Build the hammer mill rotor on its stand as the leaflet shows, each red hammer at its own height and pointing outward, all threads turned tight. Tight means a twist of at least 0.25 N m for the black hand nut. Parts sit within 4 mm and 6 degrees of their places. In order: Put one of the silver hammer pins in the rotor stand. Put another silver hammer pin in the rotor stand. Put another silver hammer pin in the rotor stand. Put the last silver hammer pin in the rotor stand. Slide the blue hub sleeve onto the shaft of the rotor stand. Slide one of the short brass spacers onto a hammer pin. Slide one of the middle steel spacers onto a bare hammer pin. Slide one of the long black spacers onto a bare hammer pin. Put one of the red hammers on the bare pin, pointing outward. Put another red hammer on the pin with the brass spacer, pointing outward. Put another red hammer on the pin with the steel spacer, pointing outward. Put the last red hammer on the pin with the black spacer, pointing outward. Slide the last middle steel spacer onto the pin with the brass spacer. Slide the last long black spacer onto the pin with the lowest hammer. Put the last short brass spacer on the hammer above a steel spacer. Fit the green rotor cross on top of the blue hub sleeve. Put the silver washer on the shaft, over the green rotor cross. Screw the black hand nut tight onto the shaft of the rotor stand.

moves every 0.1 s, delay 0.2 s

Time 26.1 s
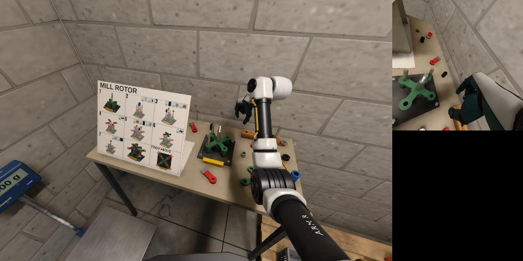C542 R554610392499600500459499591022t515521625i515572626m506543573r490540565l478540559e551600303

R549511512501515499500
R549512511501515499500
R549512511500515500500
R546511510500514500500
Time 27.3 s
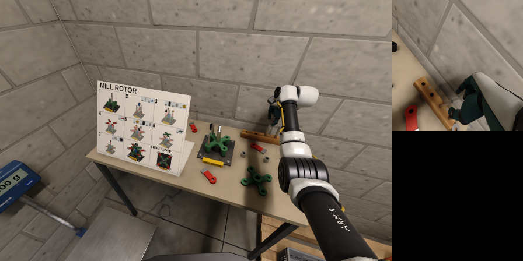C542 R594621402500600500499500600022t515521625i515572626m506544574r490540566l478539560e568590305

R500522501t500506500i500494500
R499518500500500500500t500505500i501494500
R498511499t500505500i501494500
Rt500505500i501494500
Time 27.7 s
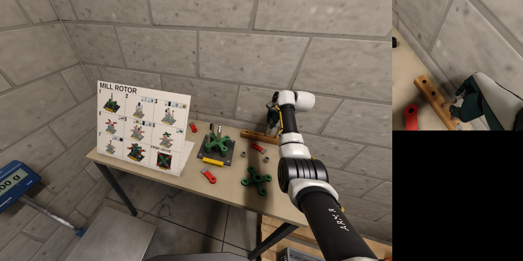C542 R595628403500600500498500600013t515527625i515566626m506544574r490540566l478539560e568591305

Rt500505500i500494500
R499497498t500505500i500494500
Rt500505500i501494500
Rt500502499i501497499
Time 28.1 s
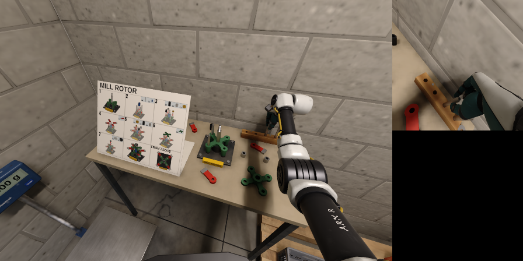C542 R595630403500600500498500600003t515533625i516559626m506544574r490540566l478539560e568591305

Rt500506498i501494498m500500499r500500499l501501499
Rt501508497i501492497m500500497r500500497l501500497
Rt501509497
R499492498i501492497m500500497r500500497l501500497
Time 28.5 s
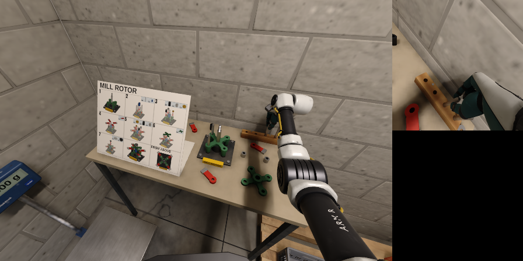C542 R595630403500600500498500600001t515534625i516557626m506544574r490540565l479539559e568591305

R499482498m500500497r500500497l501500497
R499472498t501508498m500500497
R499467498m500500497r500500497l500500498
R496465498
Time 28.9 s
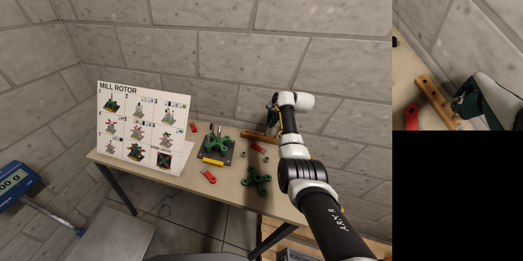C542 R595626402500600500498500600001t515535624i516557625m506544570r490540561l479539556e568591305

R489465496m500500497r500501498l500501498
R477468494
R464476491
R455484490501500500500m500500498r499501499l500501499
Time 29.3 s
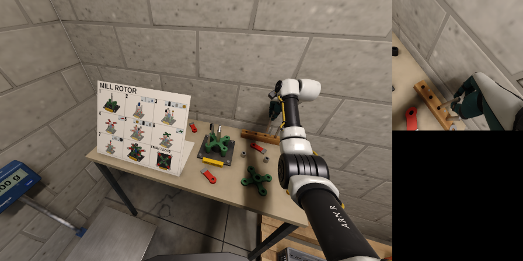C542 R592613402500600500498500600001t515534624i516557625m506544567r490540559l479540553e568588306

R453490489
R453494489
R452496488
R451498489
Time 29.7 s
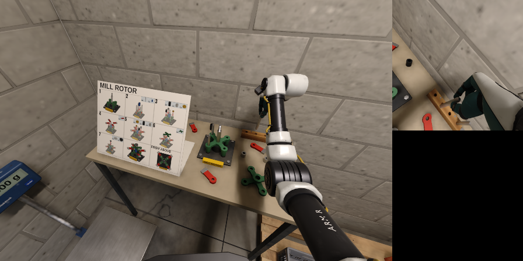C542 R575608398500600501499499600001t515534624i516557625m506544565r490541558l479541552e560594305

R452499489
R452501489501500501500
R453502489
R458504490
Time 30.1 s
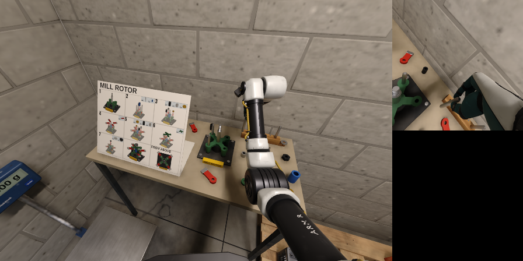C542 R556608394500600501499499600001t515534624i516557625m506544564r490541558l478541552e547600303

R467503492
R479502494
R490500497
hold
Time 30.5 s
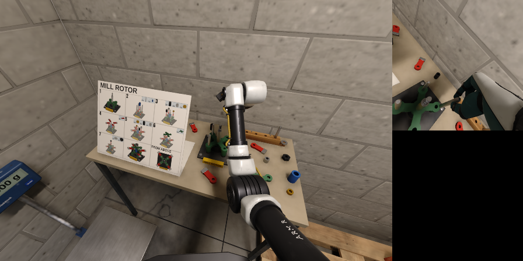C542 R541610391500600502499498600001t515534624i516557625m506544564r490541558l478541552e535604300

hold
hold
R498502500499499499500
R498506501
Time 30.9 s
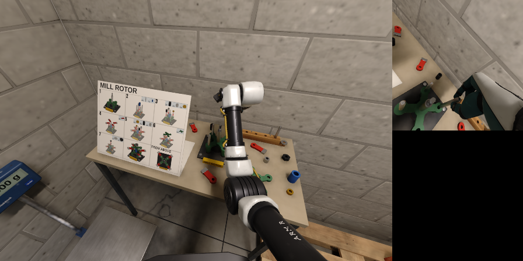C542 R540610391499600502499498600001t515534624i516557625m506544564r490541558l478541552e533605299

R498508500499500500500
R499508499
R499507499
R499506499
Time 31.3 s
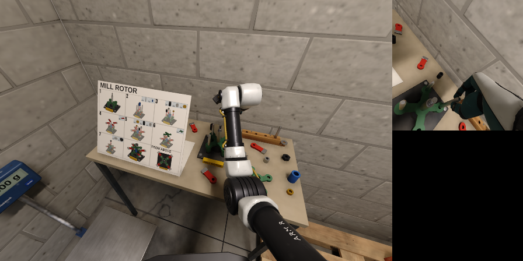C542 R540613391500600501498499600001t515534624i516557625m506544564r490541558l478541552e533605299

R499503499
hold
hold
hold
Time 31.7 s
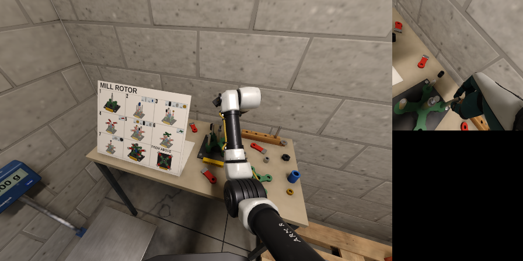C542 R540616391500600501498499600001t515534624i516557625m506544564r490541558l478541552e533606298

R499504498
R499510498
R499517498
R499520499
R500517499
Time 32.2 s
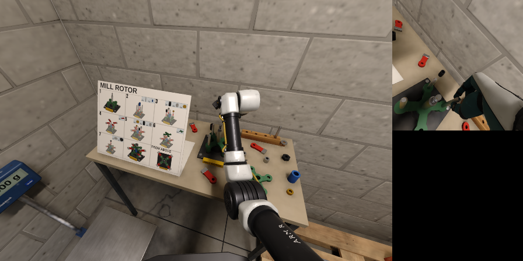C542 R540619391500600501498499600001t515534624i516557625m506544564r490541558l478541552e533607297

R499509499
R499503499
hold
hold
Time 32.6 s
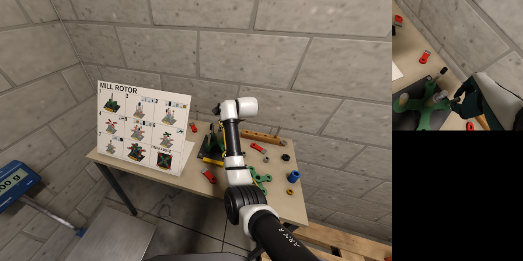C542 R540626391500600501498499600001t515534624i516557625m506544564r490541558l478541552e533610295

Rt501504499i500496499r500501500
R499495499t500501500i500499500r500500499
R499486499t500498500i500502500r500499500
R501476499t500496500i500504500r500499500
R512469500t500490499i499511499m500500502r500500502l500500502
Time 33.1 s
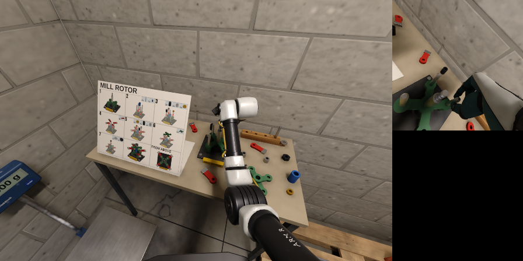C542 R540625391500600501498499600002t515534625i516558626m506544564r490541557l478541552e533610295

R527470502t500488500i499514500r500500502
R542479504t500491500i499511500m500499507r500501505l500498505
R551491504t500496500i500505500r500500504
R555500504m500500506l500500503
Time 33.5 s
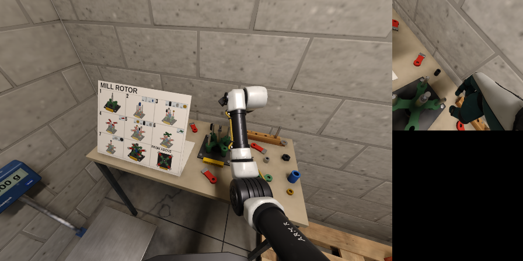C542 R547614392500600501498499600018t515524624i515569625m506544566r490541559l478541554e537606299

R555502505m500500502r500500502l501500502
R554504505500500499500m500500502r500500502
R554505504m500500502r500500502
R553506504r500500502l500500501
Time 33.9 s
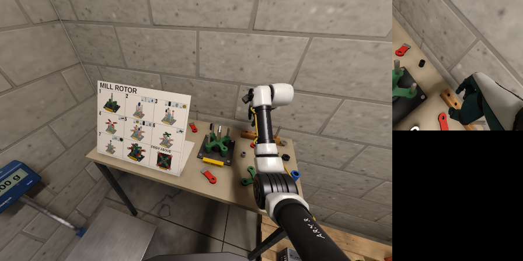C542 R569615394500600500498500600021t515522624i515572625m507543572r490541563l478539558e553603301

R553507504
R552507504r500499501l500500501
R550506504500501500500
R540504503
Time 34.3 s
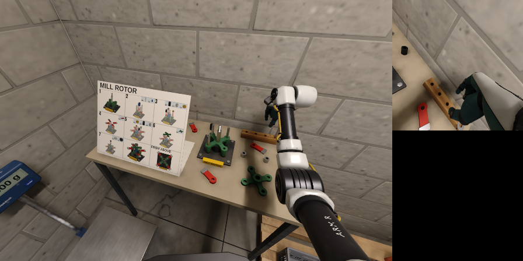C542 R591618396500600500498500600021t515522624i515572625m507543574r490541566l478539559e567598301

R527502502
R513500500
R503498499
hold
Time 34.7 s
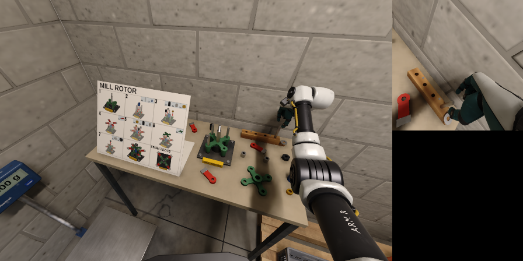C542 R606620398500600500499500600021t515522624i515572625m507543574r490540566l479539560e575589303

hold
R500508500t500505500i500496500
R500518500500499499500
R500523500i500496500
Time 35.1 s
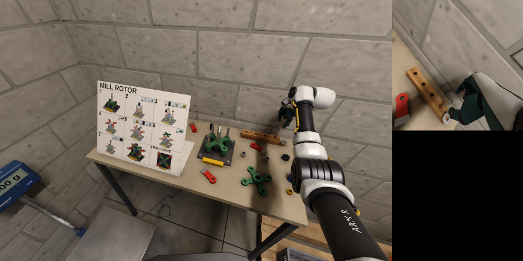C542 R606621398500600500499500600021t515522624i515572625m507543574r490540566l479539560e575589303

R499520499t500504500i500495500
R498511499t500504500
Ri500495500
Rt500504500i500495500
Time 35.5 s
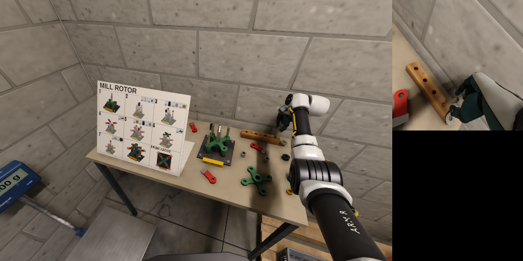C542 R607630399501600500498500600013t515527624i515567625m507543574r490540566l479539560e575590303

R499497498t500504500i500495500
Ri500495500
Rt500504500i501495500
Rt500504500i501495500
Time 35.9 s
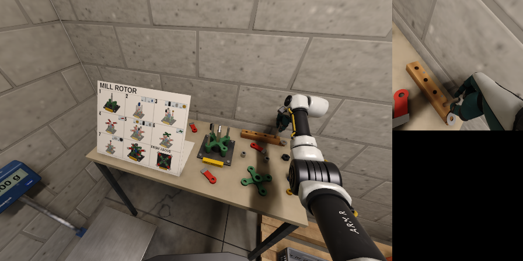C542 R606630399501600500498500600005t515532624i516561626m507543574r490540566l479539560e574590303

Rt500504500i501494500
Rt500503499i500496499m500500499
Rt500507498i501493497m500500497r500500497l501500497
R499498499500501501500
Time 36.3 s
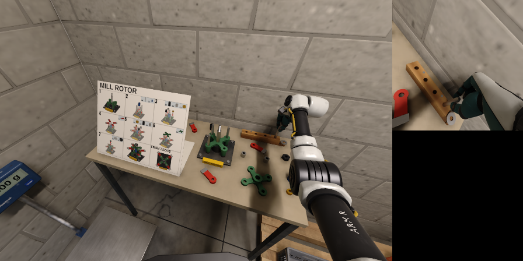C542 R607630399501600500498500600002t515534625i516557626m507543574r490540566l479539560e574590303

Rt501510497i502491497m500500497r500500497
Ri501491498m500500497r500500497l500500497
Rm500500497r500500497
hold
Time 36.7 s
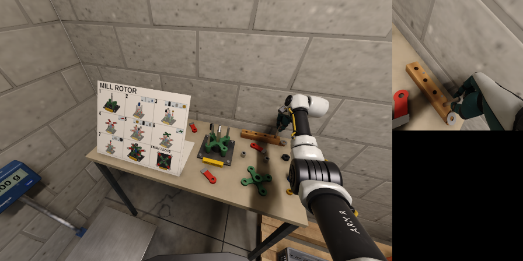C542 R607630399500600500499500600001t515534624i516557626m507543571r490540563l479539557e574590303

Rm500500497r500501497l500501498
R499496498
R499488498
R498477498501499500500t501509498m500501498r500501499l500501499
R498468498
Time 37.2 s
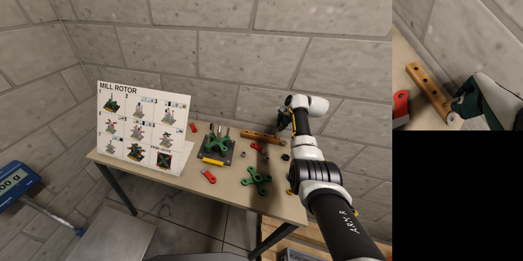C542 R607630399500600500499500600001t515534624i516557626m507544567r490540559l479540554e574590303

R497465497
R492464495500499500500m500500499r499501499
R483466492500497500500
R470472488500494500500
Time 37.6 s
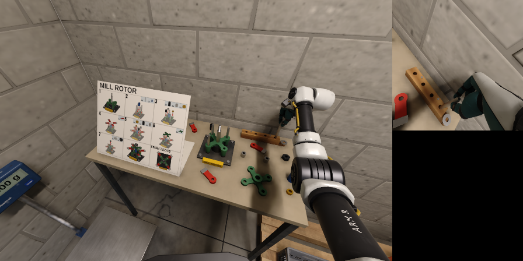C542 R606620399500600501498499600001t515534625i516557626m507545565r490541558l478541553e575588303

R460481485500492500500
R454488483500491500500
R453492482500490500500
R453494482500490501500
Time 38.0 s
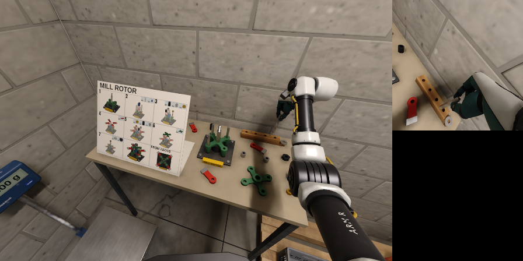C542 R596609395500600501491499600001t515534625i516557626m507545565r490542557l478541553e574592302

R452495482500490501500
R452497483500490501500
R452498483500490500500
R453498483500490500500
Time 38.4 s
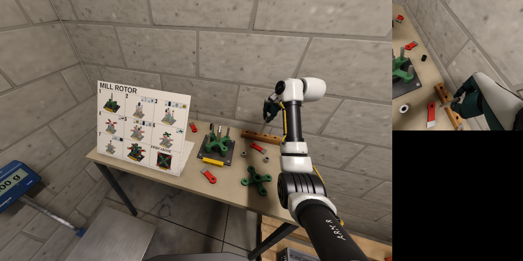C542 R578607388500600502478498598001t515534625i516557626m507544565r490542557l478541553e568601299

R453499482500491500500
R453500482500491500500
R453501482500490500500
R453502483500490501500
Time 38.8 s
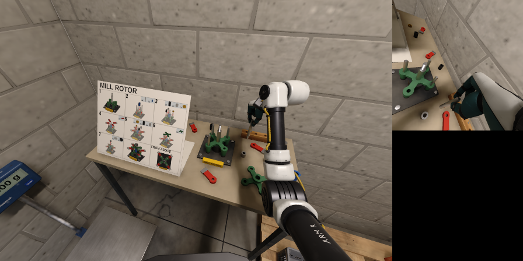C542 R559607381500600502465498594001t515534625i516557626m507544565r490542557l478541553e557607297

R455504484500491501500
R463504486500493500500
R473504489500495500500t502509497
R486501494500497500500
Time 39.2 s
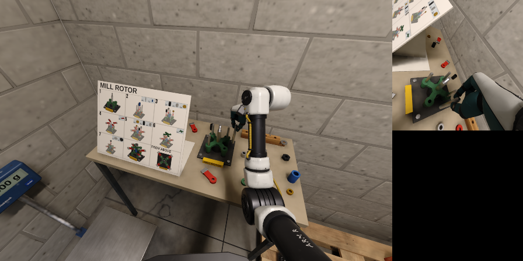C542 R541609375499600503453497588001t515534625i516557626m507544565r490542557l478541553e544612294

hold
R499498499
hold
hold
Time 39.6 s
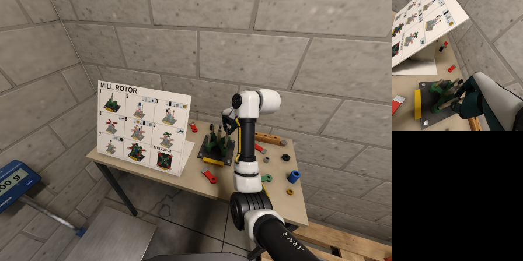C542 R534610372499600503449497586001t516534624i516557626m507544565r490542557l478541553e538613293

hold
hold
R498498499
hold
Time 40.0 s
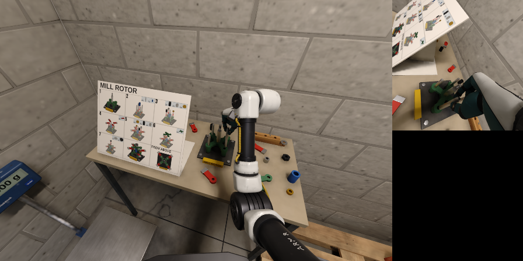C542 R534610372499600503449497586001t516534624i516557626m507544565r490542557l478541553e537613293

hold
hold
R499502499501500500500
R499506499502500501500
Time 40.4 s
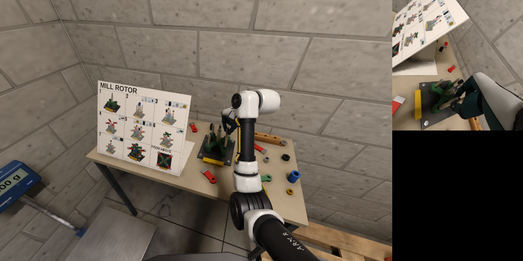C542 R533610372499600503449497586001t516534624i516557626m507544565r490542557l478541553e537613293

R500509499
R500508499
R499508499
R499507499
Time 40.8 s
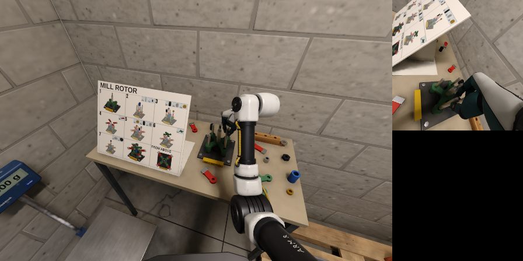C542 R534613372498600504449495586001t516534624i516557626m507544565r490542557l478541553e538615291

hold
hold
R499498499
hold
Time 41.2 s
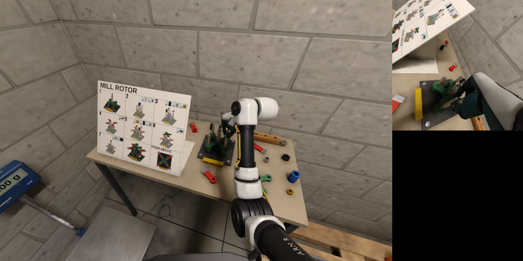C542 R534616372498600504449495586001t516534624i516557626m507544565r490542557l478541553e538616289

hold
R499504499501500499500
R499510499
R498517498
R499519498
R499516499
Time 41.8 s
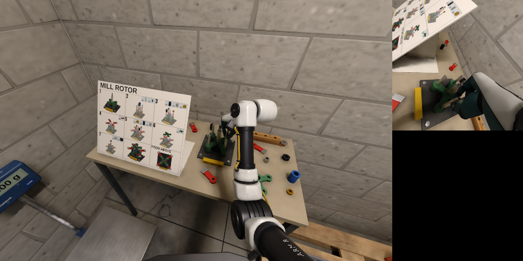C542 R534618373498600505449495586001t516534624i516557626m507544565r490542557l478541553e538617288

R499510499
hold
R499500499
hold
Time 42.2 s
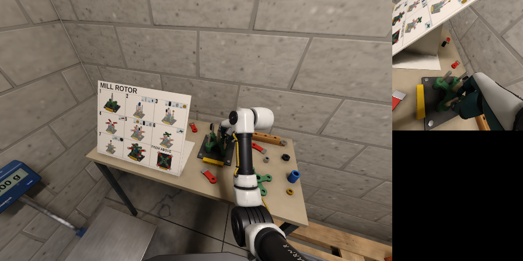C542 R534625372498600505449495586001t516534624i516557626m507544565r490542557l478541553e538620285

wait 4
R500499499
hold
R499499499
hold
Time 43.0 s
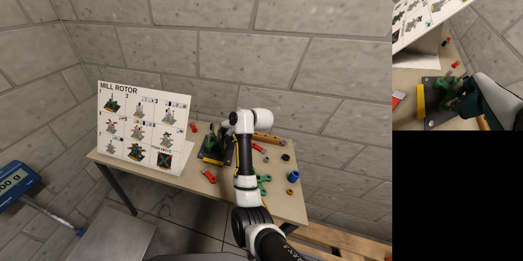C542 R534626373498600505449495586001t516535624i516557626m507544565r490542557l478541553e538620285

hold
Rt501504499i501495498
R498496499t500499500i500499500
R498487499t500498500i500502500
R499476499t500496500i499504500
R499465499t500490500i499512499m500500502r500500502l500500502
R499461499t500486500i499516499m500501504
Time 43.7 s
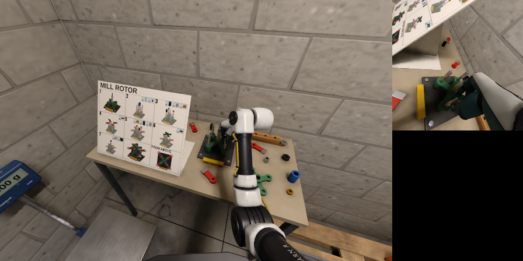C542 R533624373498600505449495586003t516533625i516557626m507544565r490542557l478541553e538620286

R499465499t500491500i500512500m500501504r500499506l501497503
R499474498i500506500m499501504l501498503
R499486498t499500500i500501500m499498506r500499505l500500503
R499493499m500499504r500499503l500501503
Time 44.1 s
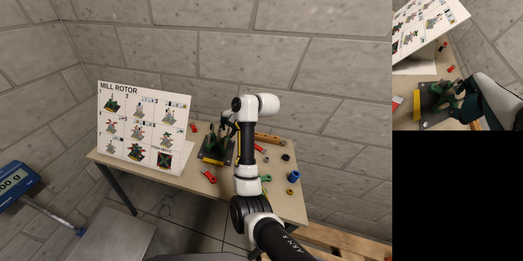C542 R534611373498600505449495586023t516521625i515572625m507545568r490541560l478540555e537614292

Rm500499504r500500502l500500502
Rt500501500i500499500r500500501
hold
Rt500499500i500501500l501500501
